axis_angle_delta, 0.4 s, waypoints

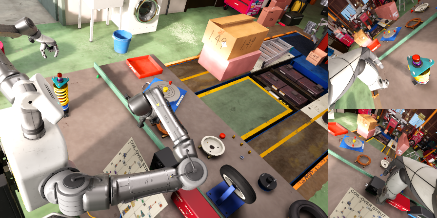R 539 -8 1276, 0 9 -100, 100 3 0, 30, tips 14 19 122, 16 82 123, 7 47 80, -11 43 71. L 355 791 1179, 0 -1 -100, -100 6 0, 25, tips 14 -22 134, 17 -80 135, 7 -47 80, -11 -43 71. Base. Camera -43 -613 2171, 54 49 -68, 79 -58 21

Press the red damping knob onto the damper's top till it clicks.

right position: 0.0 -0.1 0.0; gripper: 3.0; thumb: 0.0 0.0 0.0; index: -0.1 0.0 0.0; middle: 0.0 0.0 -0.1; ring: 0.0 0.0 0.0
left position: -0.3 2.5 -0.9; rotation: 0.30 -0.14 0.94 1.5; gripper: 2.5; thumb: 0.0 0.0 0.0; index: 0.0 0.0 0.0; middle: 0.0 0.0 0.0; ring: 0.0 0.0 0.0
base: 0.0 0.0 0.0
